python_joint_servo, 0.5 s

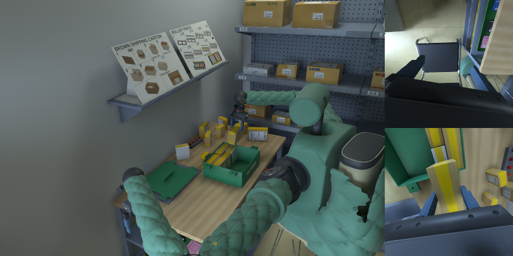R joints 85 64 -78 119 86 -93 -46, 683 -318 218, 12 2 -99, 97 20 12, 55. L joints 60 104 -57 126 97 -88 24, 473 606 223, 0 0 -100, 0 -100 0, 110. Torso joints 629. Base. Camera -370 1120 1103, 64 -63 -44, -72 -69 -5
right.servo_j([1.476, 1.111, -1.355, 2.085, 1.508, -1.617, -0.811])
right.gripper.move(0.055)
left.servo_j([1.039, 1.809, -1.001, 2.198, 1.697, -1.538, 0.421])
left.gripper.move(0.110)
torso.move(0.629)
base.move(0.000, 0.000, 0.000)

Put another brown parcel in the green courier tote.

right.servo_j([1.460, 1.095, -1.353, 2.297, 1.467, -1.601, -0.594])
right.gripper.move(0.043)
left.servo_j([1.036, 1.807, -1.006, 2.198, 1.691, -1.532, 0.423])
torso.move(0.632)
